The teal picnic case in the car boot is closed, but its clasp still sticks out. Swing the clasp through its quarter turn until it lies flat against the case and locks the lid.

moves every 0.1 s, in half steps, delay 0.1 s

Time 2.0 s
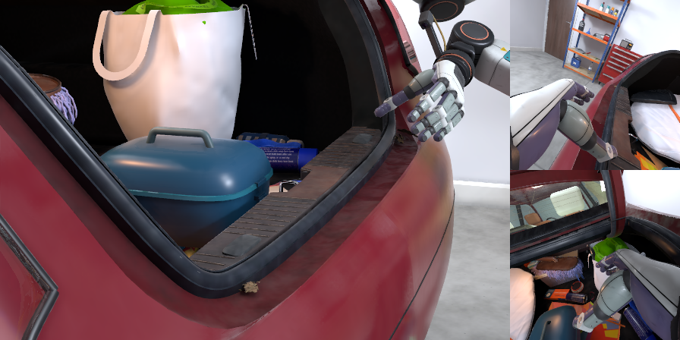C516 R507512651436559451439499579093t515490622i521603619m504605623r487605619l472601598e603528703 L553563549417550475474505596093t515510622i521397619m504395623r487394619l472398598e652570547

hold
L492500503494506495500
L477502510487516487500
L466502515482522482500
L464502516480524482500
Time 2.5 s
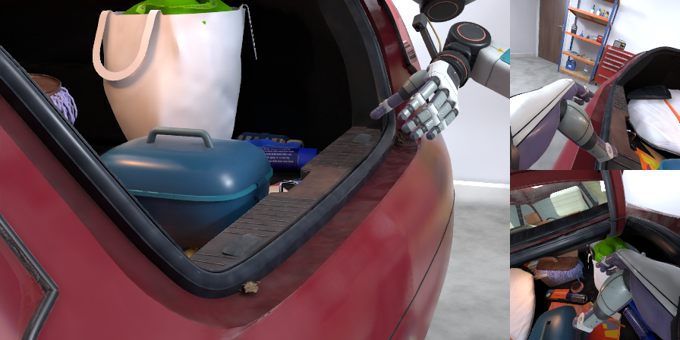C516 R507512651436559451439499579093t515490622i521603619m504605623r487605619l472601598e603528703 L549564551419554479485515598093t515510622i521397619m504395623r487394619l472398598e648570545

R502498500 L464500516480524482500e463496470
L464502516480524482500e463496468
L464502516480524482500e463496472
L464502516480524482500e464494474
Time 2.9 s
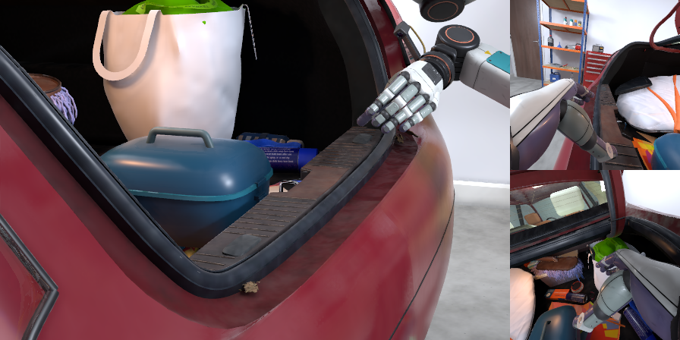C516 R507512651436559451439499579093t515490622i521603619m504605623r487605619l472601598e603529704 L541565555423562484505531595093t515510622i521397619m504395623r487394619l472398598e640570539

L464500516480524482500e462492476
L466500517480524482500e462492476
L466502517480524482500e460490476
L464502516482524482500
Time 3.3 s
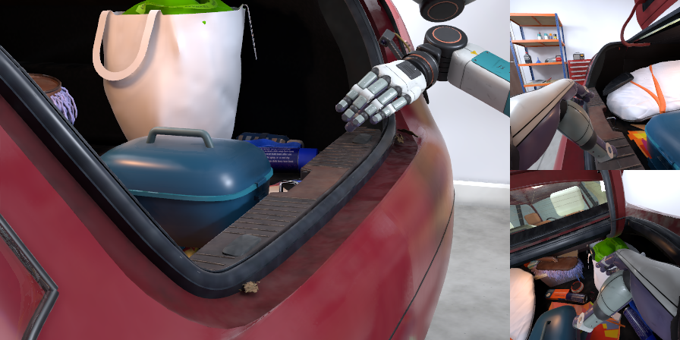C516 R507512651436559451439499579093t515490622i521603619m504605623r487605619l472601598e603528704 L534566559430570487527543586093t515510622i521397619m504395623r487394619l472398598e632568533

L464502516482524482500
L464502516480524480500
L464502518480524480500
L464502518480524482500e454484481
